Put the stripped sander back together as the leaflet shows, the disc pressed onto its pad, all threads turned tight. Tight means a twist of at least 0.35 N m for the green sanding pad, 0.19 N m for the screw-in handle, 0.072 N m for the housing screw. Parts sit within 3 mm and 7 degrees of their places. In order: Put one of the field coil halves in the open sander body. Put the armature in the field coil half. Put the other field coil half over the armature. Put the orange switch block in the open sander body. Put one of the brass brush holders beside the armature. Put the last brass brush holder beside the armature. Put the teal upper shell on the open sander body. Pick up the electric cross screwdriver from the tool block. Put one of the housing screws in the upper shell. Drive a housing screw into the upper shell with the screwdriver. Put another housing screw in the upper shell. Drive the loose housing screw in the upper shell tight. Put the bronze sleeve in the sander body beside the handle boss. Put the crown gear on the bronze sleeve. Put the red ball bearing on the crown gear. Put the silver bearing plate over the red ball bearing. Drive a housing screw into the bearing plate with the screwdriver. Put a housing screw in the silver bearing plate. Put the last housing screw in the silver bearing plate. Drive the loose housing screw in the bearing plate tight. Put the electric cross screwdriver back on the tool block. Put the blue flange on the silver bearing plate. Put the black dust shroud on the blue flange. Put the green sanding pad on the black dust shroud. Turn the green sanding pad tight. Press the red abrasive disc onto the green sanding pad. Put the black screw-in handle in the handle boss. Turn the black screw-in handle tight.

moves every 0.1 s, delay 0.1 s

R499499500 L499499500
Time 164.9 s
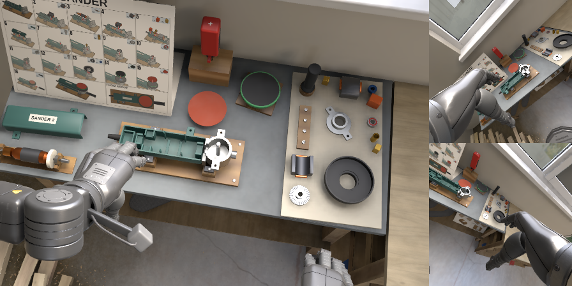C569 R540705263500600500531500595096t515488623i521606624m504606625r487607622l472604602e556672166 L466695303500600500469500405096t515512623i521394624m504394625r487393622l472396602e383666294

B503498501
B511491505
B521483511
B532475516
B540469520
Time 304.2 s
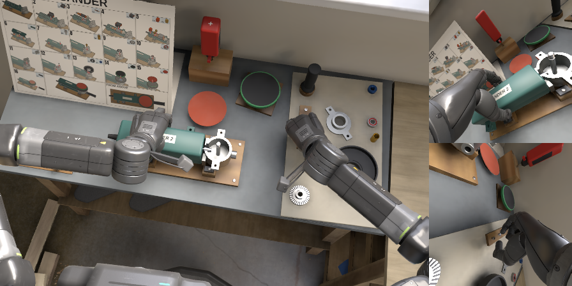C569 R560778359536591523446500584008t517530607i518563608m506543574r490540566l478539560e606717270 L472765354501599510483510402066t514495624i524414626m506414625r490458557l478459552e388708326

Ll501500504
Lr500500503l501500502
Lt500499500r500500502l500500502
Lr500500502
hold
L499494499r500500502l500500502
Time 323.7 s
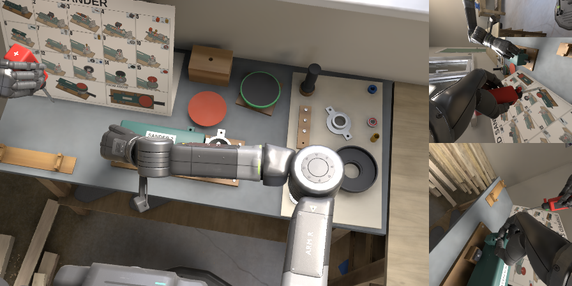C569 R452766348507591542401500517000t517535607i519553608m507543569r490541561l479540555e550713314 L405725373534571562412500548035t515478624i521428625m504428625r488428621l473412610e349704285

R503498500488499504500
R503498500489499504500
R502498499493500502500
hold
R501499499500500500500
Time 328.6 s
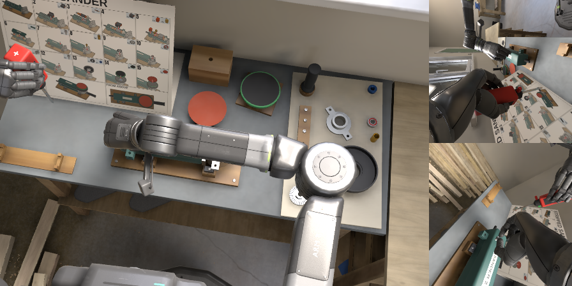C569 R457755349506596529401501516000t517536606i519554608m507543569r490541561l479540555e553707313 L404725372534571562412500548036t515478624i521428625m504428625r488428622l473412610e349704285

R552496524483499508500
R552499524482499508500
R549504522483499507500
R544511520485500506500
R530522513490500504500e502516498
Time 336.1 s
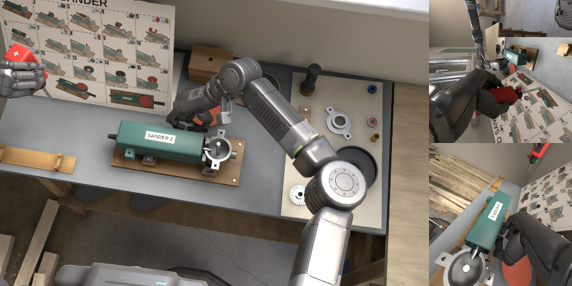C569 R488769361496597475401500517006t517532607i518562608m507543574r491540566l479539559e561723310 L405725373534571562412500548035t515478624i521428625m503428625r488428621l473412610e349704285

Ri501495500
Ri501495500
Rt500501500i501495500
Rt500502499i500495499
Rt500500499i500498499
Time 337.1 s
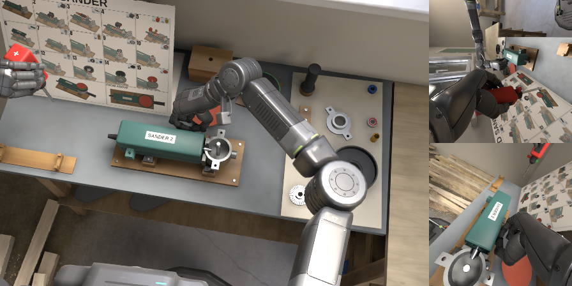C569 R488769361496597475401500517000t517535607i519553608m507543572r490540563l479539557e561723310 L405725373534571562412500548035t515478624i521428625m503428625r488428621l473412610e349704285

hold
hold
R501498499499500500500 Li500525492r500506499
R500497500498500500500
R500497501497500501500
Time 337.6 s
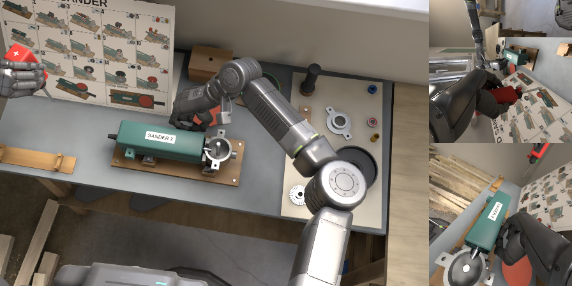C569 R488769361496596473401500517000t518535607i519554609m507543569r490541561l479540555e560723310 L405725373534571562412500548035t515478624i522428625m503428625r488428622l473412610e349704285

R501498502496500501500
R502498502495500501500
R501498501496499501500
R501498501
R501499500499500500500
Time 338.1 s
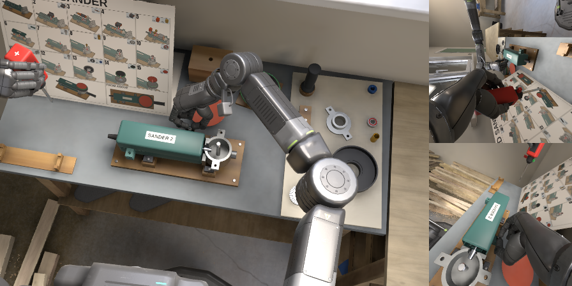C569 R488768362494594467401500516000t518535607i519553609m507543569r490541561l479540555e557723311 L405725373534571562412500548036t514479624i522428625m503428625r488428622l473412610e349704285

hold
Ri500498499m500501499r499500499
R501498498t500501500
R501498497 Lt502459484i498524492r500507498
Rt500502500i500498499
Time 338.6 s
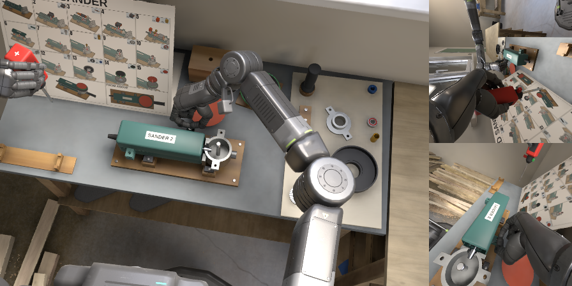C569 R488768362494594466401500516000t518538606i520551607m507544568r490541561l479540555e556723312 L405725373534571562412500548036t514479624i522428625m503428625r488428622l473412610e349704285

hold
hold
R500499499
hold
hold
R502497499
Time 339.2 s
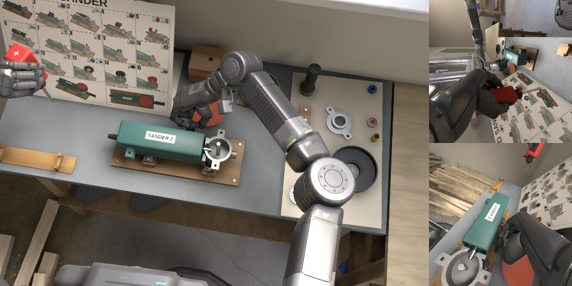C569 R488768362494594466401500516000t518539606i519551607m507544568r490541561l478540555e556723312 L405725373534571562412500548036t514479624i521428625m503428625r487428621l473412610e349704285

R505490499501501500500t500501500i500500499m500500501
R512484499504502499500t499497500i499505500m500500502r500500502l500500502
R528487499508504497500t500493501i499511501m499501504r500500505
R544495500512507495500t500492502i499511501
R552499500515508494500t500494501m500500502r500499503l500500502e549493477
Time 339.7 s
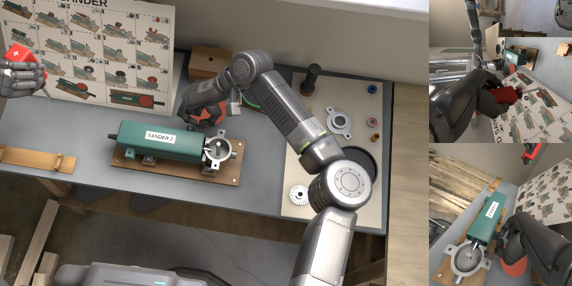C569 R496764362496596474402502521002t518534606i519558608m506545571r490541564l478540557e563720310 L404725373534571562412500548036t514479624i521428625m503428625r487428621l473412610e349704285

R553500500516508494500m500500502r500500501e547492474
R553500500516508494500t500499499e543494471
R553501500516509494500m500499502l501499501e539496470
R553501500516509494500e536497468
R553502500515508494500e532497468
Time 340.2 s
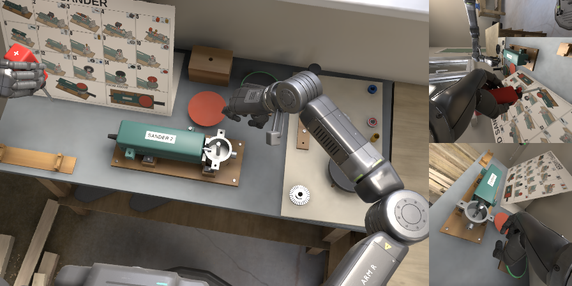C569 R524764364505600503407504537008t518530606i518563608m506544574r490540566l478540559e587717295 L405725373534571562412500548036t514479624i521428625m503428625r487428621l473412610e349704285

R553501501515508494500
R553502501516508494500
R552505501516508494500
R548509500514508494500
R536520500510506495500
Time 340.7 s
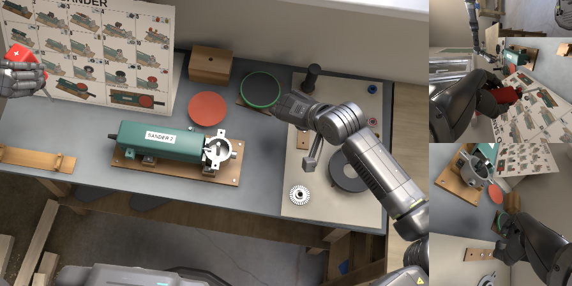C569 R555767367520593531415501552008t518530606i518563608m506544574r490540566l479539559e605718274 L405725372534571562412500548036t514479624i521428625m503428625r487428621l473412610e349704285

R521530500506503497500
R509528500503501499500 Lt503459484m501514495
R503518499
R501507499
R500502499
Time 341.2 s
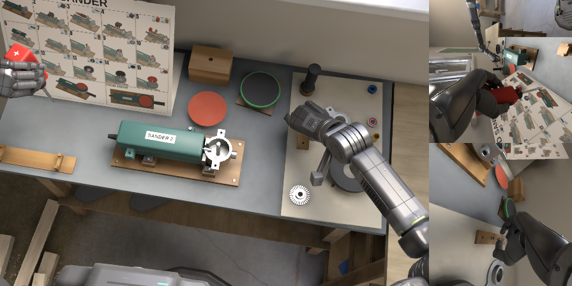C569 R560778367523591535416500555008t518530606i518563608m506544574r490540566l479539559e606723270 L405725373534571562412500548036t515479624i521428625m504428625r487428621l473412610e349704285

hold
hold
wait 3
R501504499
R501510499e499501501
R501512499e499501502
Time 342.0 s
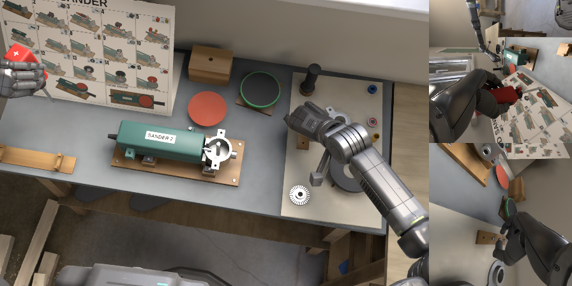C569 R560779367523591535416500555008t518530606i518563608m506544574r490540566l479539559e605723271 L405725373534571562412500548036t515479624i521428625m504428625r487428621l473412610e349704285

R500508500501501500500
R500504499
R500500498500500500500
hold
R500499499
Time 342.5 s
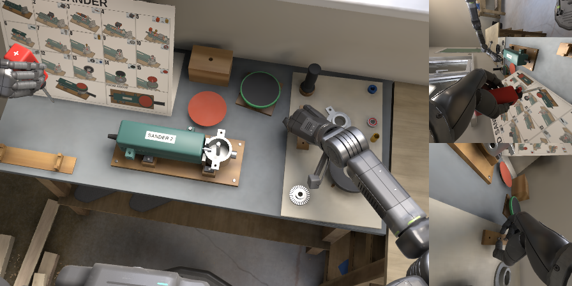C569 R560783367523591535417500555008t518530606i518563608m506544574r490540566l479539559e605724271 L405725373534571562412500548036t515479624i521428625m504428625r487428621l473412610e349704285

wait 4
R500499500
hold
hold
hold
Rt500505500i500495500
hold
Ri501495500
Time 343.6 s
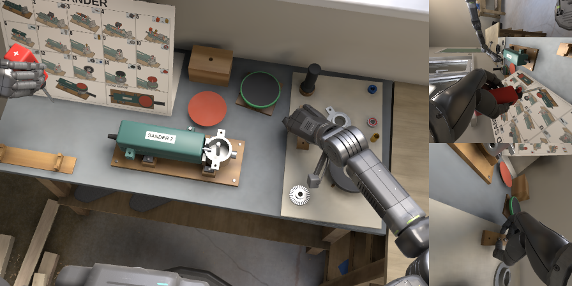C569 R560783368523591535417500555007t518531606i518562608m506544574r490540566l479539559e605724271 L405725373534571562412500548036t515479624i521428625m504428625r487428621l473412610e349704285

Ri501494500
Rt500501500i501494500
Rt500497500i500494499
Rt500499500i500499499
Rt500501498i500499498m500500498r500500498l500500498
